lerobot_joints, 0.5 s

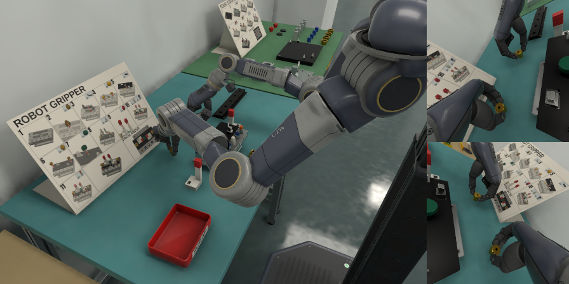R joints -4 32 1 64 24 -68 -43, 592 -92 50, 0 0 -100, 74 68 0, 17, tips 14 31 124, 24 63 125, 7 63 125, -10 43 56, -22 42 51. L joints 30 49 -74 64 57 -49 -18, 594 90 49, 0 0 -100, -73 68 0, 17, tips 15 -31 124, 24 -63 125, 6 -63 125, -10 -43 56, -22 -42 51. Torso joints 673. Base. Camera 125 748 701, 35 -71 -62, -90 -44 1
{"right_j1.pos": -4.5, "right_j2.pos": 31.7, "right_j3.pos": 1.2, "right_j4.pos": 64.3, "right_j5.pos": 23.9, "right_j6.pos": -67.6, "right_j7.pos": -42.9, "right_grip.pos": 18, "right_thumb_x.pos": 14.4, "right_thumb_y.pos": 30.8, "right_thumb_z.pos": 124.2, "right_index_x.pos": 23.6, "right_index_y.pos": 63.0, "right_index_z.pos": 125.5, "right_middle_x.pos": 6.6, "right_middle_y.pos": 63.0, "right_middle_z.pos": 124.6, "right_ring_x.pos": -10.1, "right_ring_y.pos": 43.0, "right_ring_z.pos": 55.9, "right_little_x.pos": -22.0, "right_little_y.pos": 42.0, "right_little_z.pos": 50.7, "left_j1.pos": 30.0, "left_j2.pos": 49.4, "left_j3.pos": -73.6, "left_j4.pos": 63.7, "left_j5.pos": 57.5, "left_j6.pos": -48.6, "left_j7.pos": -17.8, "left_grip.pos": 18, "left_thumb_x.pos": 14.7, "left_thumb_y.pos": -31.1, "left_thumb_z.pos": 124.2, "left_index_x.pos": 23.6, "left_index_y.pos": -63.4, "left_index_z.pos": 124.9, "left_middle_x.pos": 6.0, "left_middle_y.pos": -63.4, "left_middle_z.pos": 125.1, "left_ring_x.pos": -9.8, "left_ring_y.pos": -42.5, "left_ring_z.pos": 55.9, "left_little_x.pos": -21.8, "left_little_y.pos": -41.8, "left_little_z.pos": 51.1, "t1.pos": 673.1, "forward.pos": 0.0, "left.pos": 0.0, "turn_left.pos": 0.0}

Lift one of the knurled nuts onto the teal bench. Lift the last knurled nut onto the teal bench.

{"right_j1.pos": -4.6, "right_j2.pos": 30.8, "right_j3.pos": 1.1, "right_j4.pos": 61.4, "right_j5.pos": 24.1, "right_j6.pos": -63.9, "right_j7.pos": -44.4, "right_grip.pos": 2, "right_thumb_x.pos": 15.4, "right_thumb_y.pos": 40.8, "right_thumb_z.pos": 121.2, "right_index_x.pos": 22.6, "right_index_y.pos": 56.0, "right_index_z.pos": 123.5, "right_middle_x.pos": 6.6, "right_middle_y.pos": 60.0, "right_middle_z.pos": 123.6, "right_ring_x.pos": -10.7, "right_ring_y.pos": 42.5, "right_ring_z.pos": 55.6, "right_little_x.pos": -21.4, "right_little_y.pos": 41.3, "right_little_z.pos": 51.3, "left_j1.pos": 28.9, "left_j2.pos": 47.8, "left_j3.pos": -73.5, "left_j4.pos": 60.5, "left_j5.pos": 58.1, "left_j6.pos": -46.1, "left_j7.pos": -20.8, "left_grip.pos": 2, "left_thumb_x.pos": 14.7, "left_thumb_y.pos": -41.1, "left_thumb_z.pos": 121.2, "left_index_x.pos": 22.6, "left_index_y.pos": -58.4, "left_index_z.pos": 123.9, "left_middle_x.pos": 6.0, "left_middle_y.pos": -58.4, "left_middle_z.pos": 123.1, "left_ring_x.pos": -9.9, "left_ring_y.pos": -42.7, "left_ring_z.pos": 55.6, "left_little_x.pos": -21.3, "left_little_y.pos": -41.5, "left_little_z.pos": 51.4, "t1.pos": 673.2, "forward.pos": -0.1, "left.pos": -0.1, "turn_left.pos": 0.0}
